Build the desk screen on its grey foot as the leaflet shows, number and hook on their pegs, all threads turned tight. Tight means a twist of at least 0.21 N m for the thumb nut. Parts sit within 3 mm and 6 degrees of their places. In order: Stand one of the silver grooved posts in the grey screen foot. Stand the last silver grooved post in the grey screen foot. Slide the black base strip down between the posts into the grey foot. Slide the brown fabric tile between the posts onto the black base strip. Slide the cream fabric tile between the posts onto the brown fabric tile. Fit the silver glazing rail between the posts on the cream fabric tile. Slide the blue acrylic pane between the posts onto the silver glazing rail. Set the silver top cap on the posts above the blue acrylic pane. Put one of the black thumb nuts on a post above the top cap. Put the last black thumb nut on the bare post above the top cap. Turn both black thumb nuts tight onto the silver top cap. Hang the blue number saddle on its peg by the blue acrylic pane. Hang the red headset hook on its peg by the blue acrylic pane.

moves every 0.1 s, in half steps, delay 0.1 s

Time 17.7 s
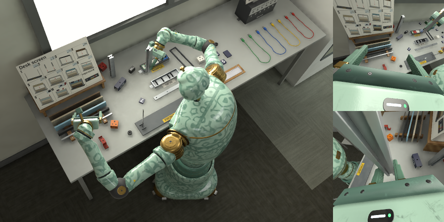C562 R501914537456561433416500555025e597901568 L428869435493562579600500509110e470873344

B481508454
B477511443
B474512434
B471514427
B469515422
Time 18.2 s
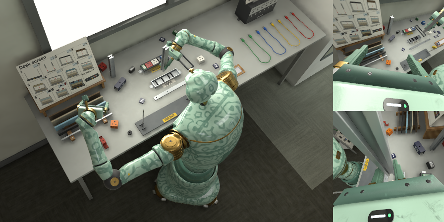C562 R530914539444561443428499570025e632901550 L437869453509562578599500489110e461873357

B468515420
B468515419
B468516419
B470515423
B472513429
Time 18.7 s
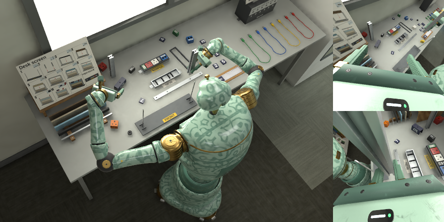C562 R571914533430560462451499587025e672901514 L458869477530562573592500461110e453873379

B475511437
B478510446
B482508456
B487505468
B492503481
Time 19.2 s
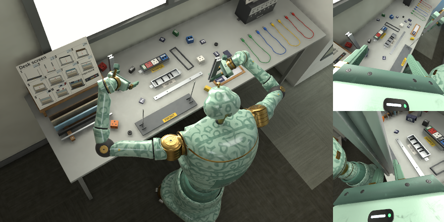C562 R598914522424560476470499595025e691901487 L476869490544561565583500444110e451873393

hold
hold
hold
hold
hold
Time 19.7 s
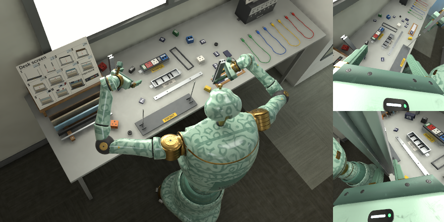C562 R601914521424561478472499596025e692901485 L478869491546562564581500442110e451873394

R489486482500494500500
R476472466500488500500
R461456447500480500500
R453446435500476500500
R448442428499474502500
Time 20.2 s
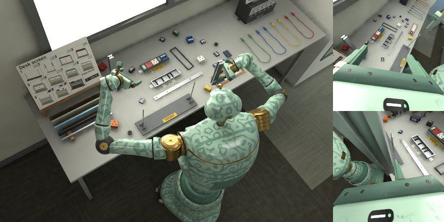C562 R595907513426561470462500592025e687900489 L478869491546562564581500442110e451873394

R451444431499474502500
R461452442499476502500
R470464458500482500500
R484480476
R495492490
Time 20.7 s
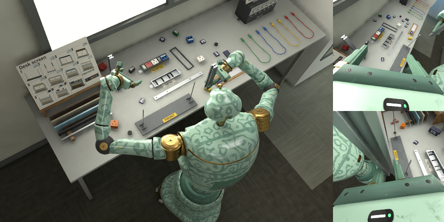C562 R584896499434561456445500583025e677899497 L478869491546562564581500442110e451873394

R501498498499500502500
hold
hold
hold
hold
hold
